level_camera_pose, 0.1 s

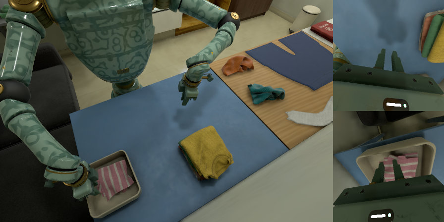R -256 679 103, 12 99 -12, -43 16 89, 24. L 94 604 467, -13 99 -1, 10 0 -100, 19. Base. Camera 746, 2 83 56, 100 -2 0
R436670276512599488457516589024 L523651367487599499510500400019 B500500500

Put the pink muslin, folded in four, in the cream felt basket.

R435673275508600494457509590024
